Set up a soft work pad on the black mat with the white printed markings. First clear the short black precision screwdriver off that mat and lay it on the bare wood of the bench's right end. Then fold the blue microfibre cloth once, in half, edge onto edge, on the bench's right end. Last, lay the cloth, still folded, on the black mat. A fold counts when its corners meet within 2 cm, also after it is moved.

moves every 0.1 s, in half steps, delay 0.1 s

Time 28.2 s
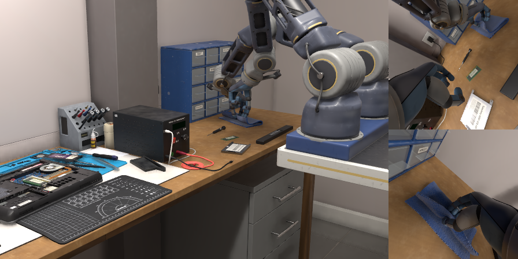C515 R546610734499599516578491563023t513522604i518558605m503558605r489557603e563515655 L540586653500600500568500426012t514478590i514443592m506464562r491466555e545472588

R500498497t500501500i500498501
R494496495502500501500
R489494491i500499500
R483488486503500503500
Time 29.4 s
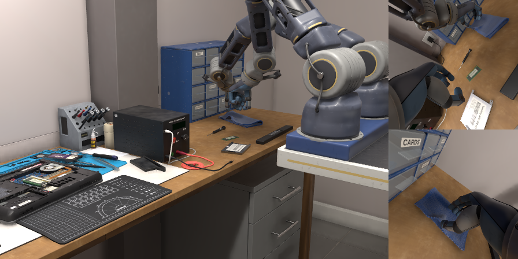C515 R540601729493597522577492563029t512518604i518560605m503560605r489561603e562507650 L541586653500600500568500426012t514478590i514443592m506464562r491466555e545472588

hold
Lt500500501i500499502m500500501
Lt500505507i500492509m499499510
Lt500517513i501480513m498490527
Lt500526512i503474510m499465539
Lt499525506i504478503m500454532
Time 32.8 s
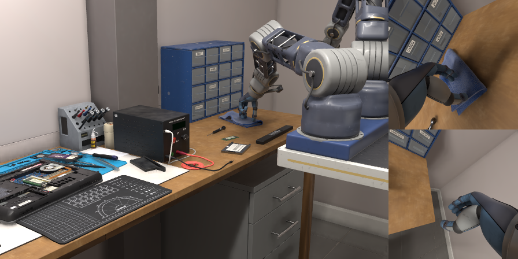C515 R628567731500600500495500600029t512518604i518560605m503560605r489561603e638464646 L556610722500600500557500418042t513488604i520433605m505434605r491466555e559526627

hold
hold
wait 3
L498496496
hold
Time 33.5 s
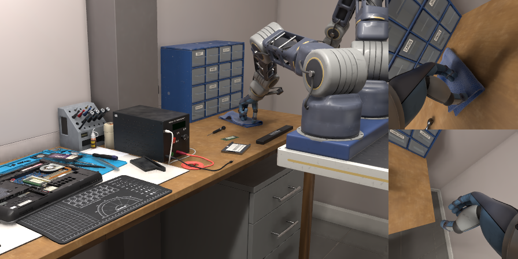C515 R628567731500600500495500600029t512518604i518560605m503560605r489561603e638464647 L556612722499600500557500418042t513488604i520433605m505434605r491466555e560527627

hold
hold
L501500498t500495500i500505500m500504500
L501502498
L501504496t500495500i500505500m500504500
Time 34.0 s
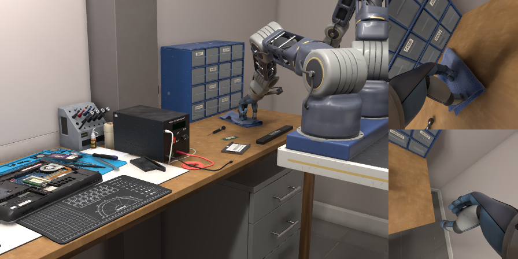C515 R628567731500600500495500600029t512518604i518560605m503560605r489561603e638464647 L556612722499600500557500418040t513487604i520434605m505434605r491466555e559527627

L500504497t500496500i500505500m500504500
L501504498t500496500i500505500m500504500
R500498497 L501506498i500506500m500504500
Lt500496500i500506500m500504500
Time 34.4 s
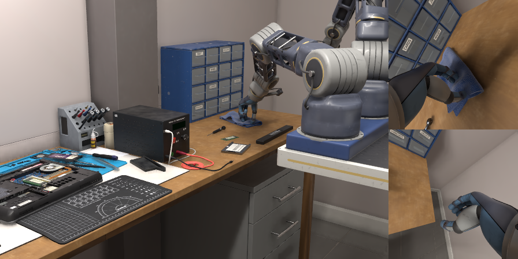C515 R628567731500600500495500600029t512518604i518560605m503560605r489561603e638464647 L556613722499600500557501418030t513483604i520440606m505440605r491466555e560528627

L501504496t500496500i500506500m500504501
L501506496t500495500i500507500m500504501
Lt500495500i500507499m500504500
Lt500495500i500507499m500505500
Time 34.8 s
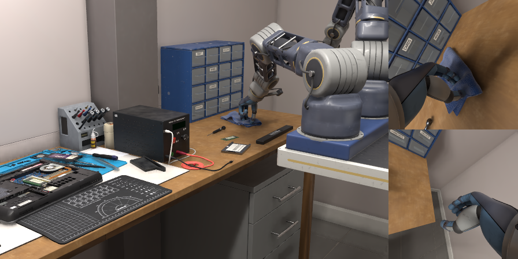C515 R628567731500600500495500600029t512518604i518560605m503560605r489561603e638464647 L555613722499600501557501418022t513480605i520446606m505445605r491466555e560528627

Lt500495500i500507500m500505500
Lt500495500m500505500
Lt500494500i500507500m500505500
Lt500493499i500508498m500505500
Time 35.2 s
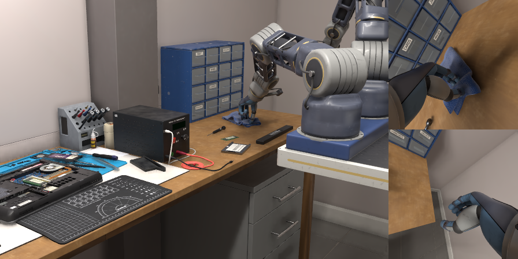C515 R628567731500600500495500600029t512518604i518560605m503560605r489561603e638464647 L555613722499600501557501418012t513476605i520452606m505450605r491466555e560528627

Lt500492499i499508498m500505500
Lt500497499i499504499m500506500
Li499502499m500506499
Lt500494499i499503499m500502499
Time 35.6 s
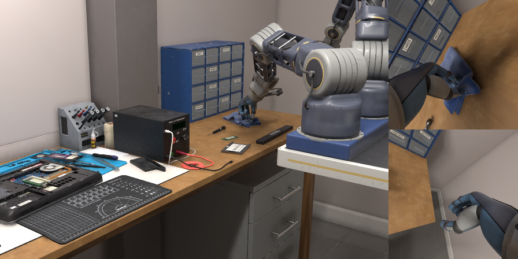C515 R628567731500600500495500600029t512518604i518560605m503560605r489561603e638464647 L555613722499600501557501418007t512475605i521457606m506454606r491466555e560528627

Lt502477493i497510496m499508495r500500499
Lt505462482i494517491m498515490r500500497
Lt507453471i492522487m497521486
hold
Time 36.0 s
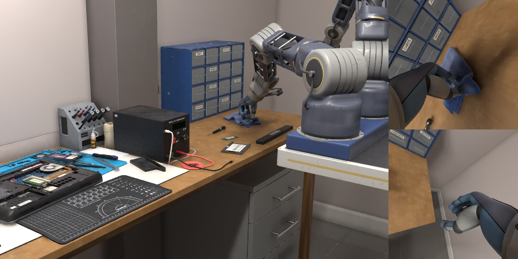C515 R628567731500600500495500600029t512518604i518560605m503560605r489561603e638464647 L556613722499600500557501418003t512474605i521459605m505456605r491466554e560528627

Lr500500498
Li492523487r500500498
Li491523486r500500498
Lm497521486r500500498
L500494500t506459476i492521488m498519488r500500498
L499486502t505462480i492519490m498517490r500499498
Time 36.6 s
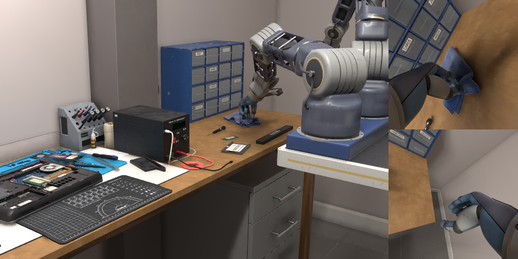C515 R628567731500600500495500600029t512518604i518560605m503560605r489561603e638464647 L556613722499600500557501418002t513472605i521459605m506457605r491466550e560528627

L496472505t505464482i493518491m498516490r500499498
L493452508t504465483i493517491m498515491
L493446508t504466484i493516492r500499499
L495456506t504467485m498514492r500499499
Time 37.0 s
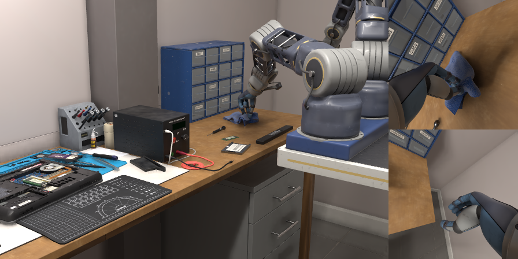C515 R628567731500600500495500600029t512518604i518560605m503560605r489561603e638464646 L554605723499600500557501418002t513473605i521459605m506457605r491465548e559525627

L497474503t503468486i493515493
Lr500499499
hold
Lt503468486i493514493
L501496498500502500500
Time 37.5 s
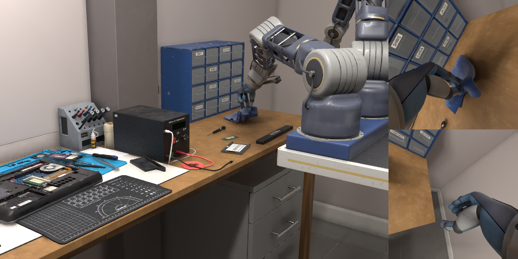C515 R628567731500600500495500600029t512518604i518560605m503560605r489561603e638464646 L554601724499600500557500418002t513473605i522460605m506457606r491464547e559523626

Lm498513492
Li494515493
L500498497
hold
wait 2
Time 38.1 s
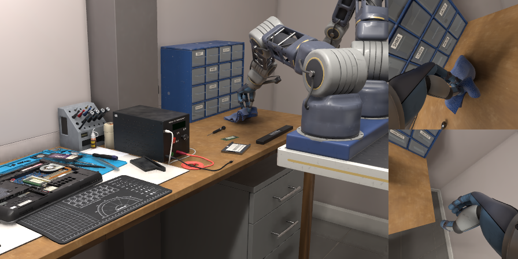C515 R628567731500600500495500600029t512518604i518560605m503560605r489561603e638464646 L554601724499600500556500417002t512473605i521459605m505457606r491464547e559523626

L500480497500498500500
L497456495500494500500
L494424489500492500500
L490404481500488500500
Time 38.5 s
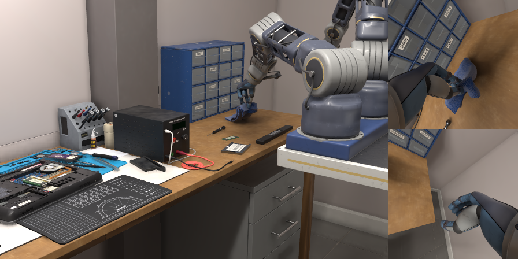C515 R628567731500600500495500600029t512518604i518560605m503560605r489561603e638464646 L553595724499600500558500419002t512473605i521459605m505457606r491464547e559520626

L480396462500482500500e481420467
L473404442498478499500e475412455
L465412425498472499500e476408448
L461422411500468500500e479406439
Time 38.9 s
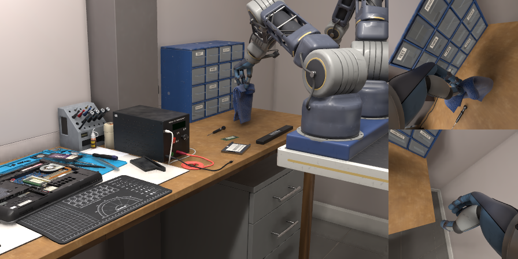C515 R628567731500600500495500600029t512518604i518560605m503560605r489561603e638464646 L548574714500600500570500428002t512473605i521459605m505457606r491464547e555503619

L456430404500468500500
L453438401498468499500
L450450396498468499500
L448458392499468502500t505469487
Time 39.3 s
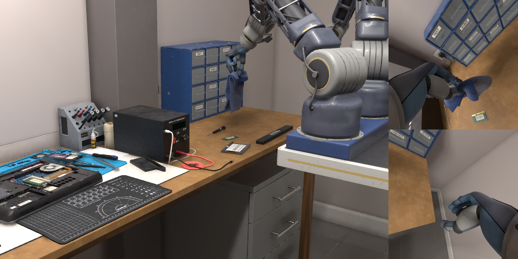C515 R628567731500600500495500600029t512518604i518560605m503560605r489561603e638464647 L538559693500600500585500447002t511473605i521460605m505457606r491464547e552483605

L447464390499468502500
L447468390498466499500e496450431
L445468389498466499500e499454431
L447468390500468500500e508456433
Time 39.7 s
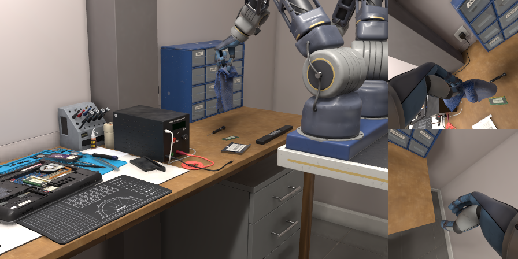C515 R628567730500600500495500600029t512518604i518560605m503560605r489561603e638464647 L526552669500600500596499470002t510473605i521460605m505457606r491464547e552469589

L447468390500468500500e514458435
L447468390499466502500e517464438
L448470389499466502500e518468442
L448474389498466499500
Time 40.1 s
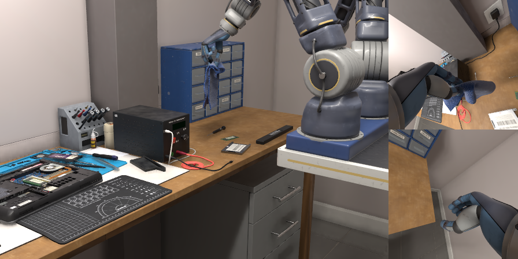C515 R628567730500600500495500600029t512518604i518560605m503560605r489561603e638464647 L514545645500600500600500495001t509472605i521460605m505456606r491464547e554459574

L445480389498464499500
L445488389500462500500
L445494386500462500500
L445496386499460502500i494512494
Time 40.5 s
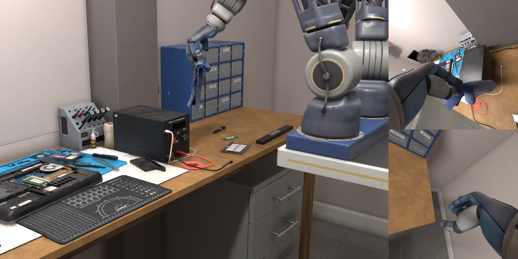C515 R628567730500600500495500600029t512518604i518560605m503560605r489561603e638464647 L502542621500600500597500523001t508472605i521461605m505456606r491464547e559454563

L445496386499460502500
L446500388500460500500
L447506390500462500500
L449516397500464500500
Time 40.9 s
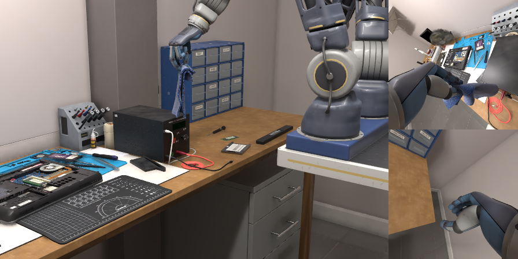C515 R628567730500600500495500600029t512518604i518560605m503560605r489561603e638464647 L489542596500600500586500551000t507472605i521462604m505456606r491464547e560452557

L454534410500466500500e458512490
L456552420497470500500e446520495
L459566428497472500500e441526502
L461574435500476500500
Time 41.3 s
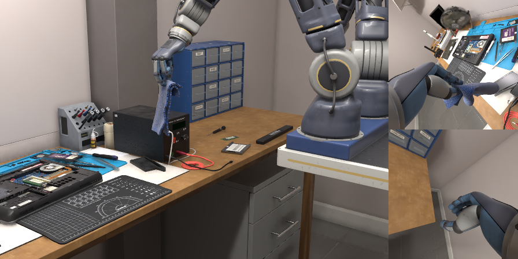C515 R628567730500600500495500600029t512518604i518560605m503560605r489561603e638464647 L479551577501600499571500571000t507471605i521462604m505456606r491464547e552455554

L463578439502482501500
L465580443502486501500
L468580448504492498500
L471576451507496495500
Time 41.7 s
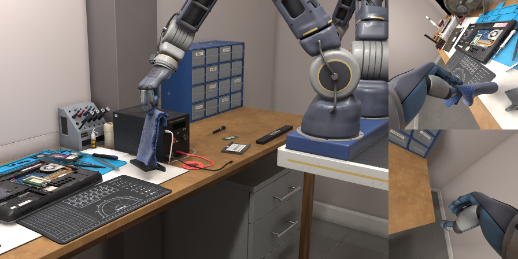C515 R628567730500600500495500600029t512518604i518560605m503560605r489561603e638464647 L471569565501600500561499579000t506471605i521462604m505455606r491464547e538462555

L470566453513498491500
L465556451519500487500e450536451
L462546446522500484500e453536433
L460540442524500481500e455538421
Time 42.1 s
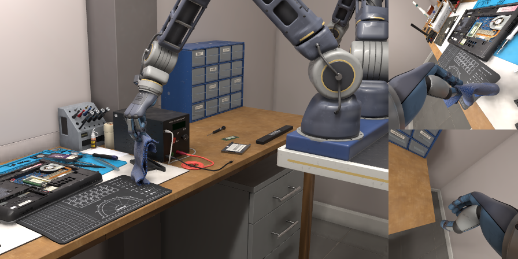C515 R628567730500600500495500600029t512518604i518560605m503560605r489561603e638464646 L463584554509599511559486579000t506471605i521462604m505456606r491464547e526470550

L460540442526500483500e457546415
L460544442524500484500e458556414
L462546443522500484500e461564414
L461548445522500484500
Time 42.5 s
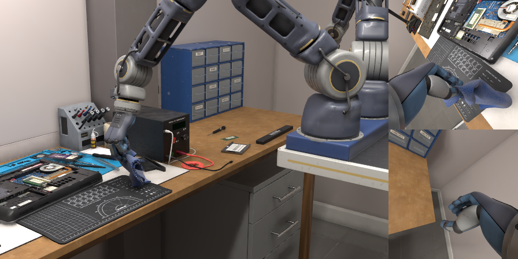C515 R628567730500600500495500600029t512518604i518560605m503560605r489561603e638464646 L455593542522593529556464575000t506472605i521462604m505456606r491464547e517480532

L462546446522500484500
L464542447520500486500
L465536446516500490500
L463528445511500494500
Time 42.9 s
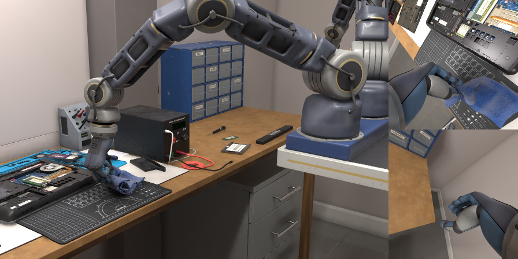C515 R628567730500600500495500600029t512518604i518560605m503560605r489561603e638464646 L447602533532586541551448569000t506472605i521463604m505456606r491464547e509497515

L462518446505500497500
L464512450
L467506456e490548481
L472504460e492542485
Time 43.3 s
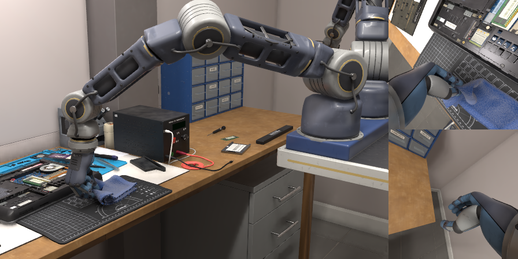C515 R628567730500600500495500600029t512518604i518560605m503560605r489561603e638464646 L438607520534582545549443566000t506472605i521463604m505456606r491464547e506510508

L482502469
L490500484500500500500
L495500493
hold
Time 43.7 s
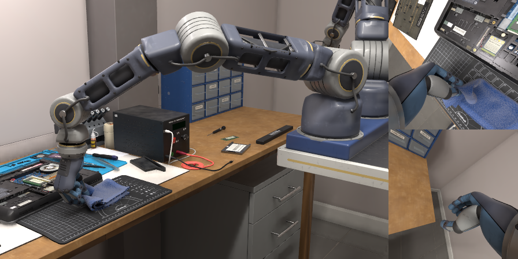C515 R628567730500600500495500600029t512518604i518560605m503560605r489561603e638464647 L434608514534582545549443566000t506472605i521463604m505456606r491464547e505517506

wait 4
L503498500
hold
L503498500
hold
hold
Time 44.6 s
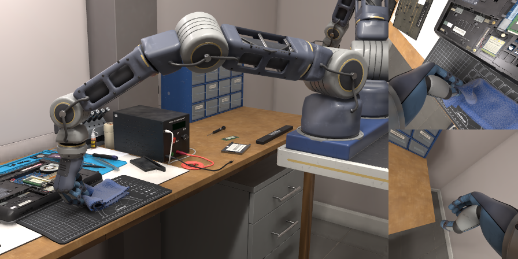C515 R628567730500600500495500600029t512518604i518560605m503560605r489561603e638464647 L434608515534582545549443566000t506472605i521463604m505456606r491464547e505517506

Li495510495
Lt508479492i498503498m500507495r500501502
Lt507496498i501491501m500494499r500502505
Lt507508500i501481502m500486500r500501506
Lt507511500i499481500m499486499r500501507
Lt505512500i498483499m500489499
